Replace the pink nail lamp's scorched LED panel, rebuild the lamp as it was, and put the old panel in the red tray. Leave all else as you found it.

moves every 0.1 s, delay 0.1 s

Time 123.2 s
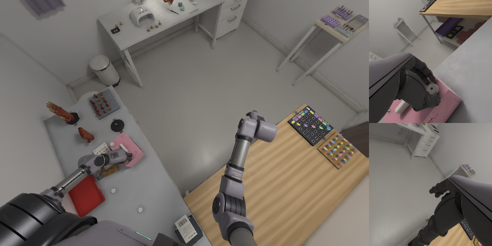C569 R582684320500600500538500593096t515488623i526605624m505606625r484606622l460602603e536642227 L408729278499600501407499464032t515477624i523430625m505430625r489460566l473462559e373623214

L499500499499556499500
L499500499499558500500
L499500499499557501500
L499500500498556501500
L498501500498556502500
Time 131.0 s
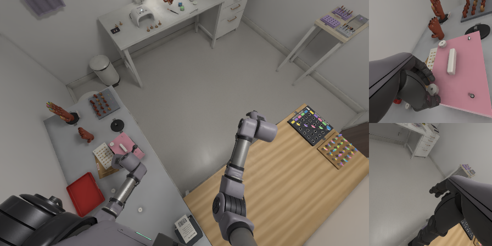C569 R582684320500600500538500593096t515488623i526605624m505606625r484606622l460602603e536642227 L407729278500600499597500475032t515477625i523430626m505430625r489460565l473462558e418646202

L500500500501556500500r500500501
L500499500501556500500
L501499500501555499500
L501500500500554499500
L500499499500546499500
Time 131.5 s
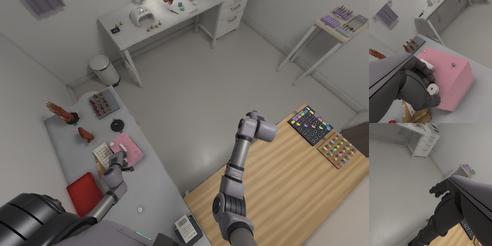C569 R582684320500600500538500593096t515488623i526605624m505606625r484606622l460602603e536642227 L408729278499600500528500404032t515477625i523430625m505430625r489460566l473462559e402635191

L499499500500533499500
L499500500500527499500
L499500501500525499500
L499500500500526500500
L501500500500527500500
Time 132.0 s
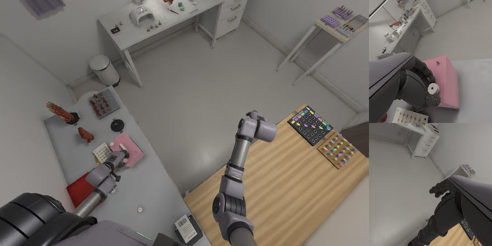C569 R582684320500600500538500593096t515488623i526605624m505606625r484606622l460602603e536642227 L407729278500600500470500405032t515477625i523430625m505430625r489460566l473462559e389630194

L501500499500528500500
L500499499500528500500
L500500499499531500500
L500500500499536500500
L501499501499540500500
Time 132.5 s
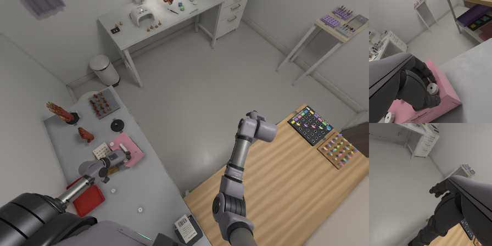C569 R582684320500600500538500593096t515488623i526605624m505606625r484606622l460602603e536642227 L407729278499600501425500434032t515477625i523430625m505430625r489460566l473462559e377624205

L500499500499546500500
L500500499499553499500
L499500500499556499500
L499500499499556500500
L499500499499557501500
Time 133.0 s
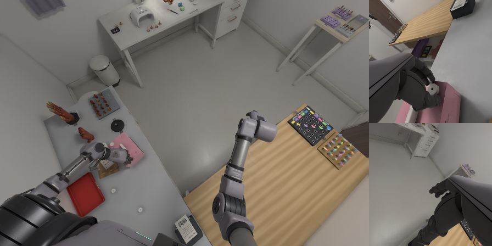C569 R582684320500600500538500593096t515488623i526605624m505606625r484606622l460602603e536643227 L408729278500600502402500520032t515477625i523430625m505430625r489460566l473462559e375627223

L499500499498557501500
L499500500498556502500
L499501500499555502500
L499501500499549502500
L499500500499539502500
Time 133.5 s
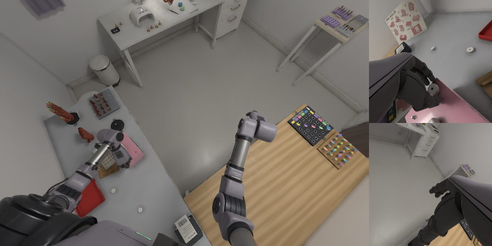C569 R582684320500600500538500593096t515488623i526605624m505606625r484606622l460602603e536643227 L407729277501600501466500594032t515477625i523430625m505430625r489460566l473462559e393641232

L498499500499523502500
L499500499499510502500
hold
hold
L500500500t500498500i500502500m500501500
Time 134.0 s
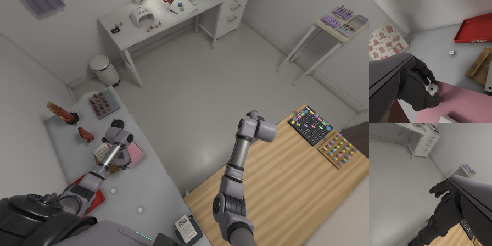C569 R582684320500600500538500593096t515488623i526605624m505606625r484606622l460602603e536642227 L407729277500600500494500600032t515477625i523430625m505430625r489460566l473462559e403646232

Lt500495500i500505500m500504500
Lt500495500i499505500m500505500
Lt500495500i499506500m500505500
Lt500495500i499506500m500505500
Lt499500500i499506500m500505500
Li499506500m500505500
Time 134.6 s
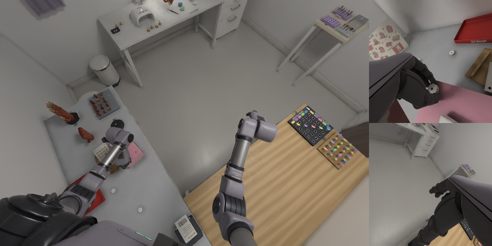C569 R582684320500600500538500593096t515488623i526605624m505606625r484606622l460602603e536642227 L407729277500600500494500600020t515472625i522437626m505436625r489460566l473462559e403646232

Li500501500m500505500
Lt501493498i500503499m500501499
Lt501486497i500504498m500502498r500500498l500500499
L500500501500499500500t501485497i500506498m500503498r500500497l500500497
L500500500500489500500t501488497m500504498
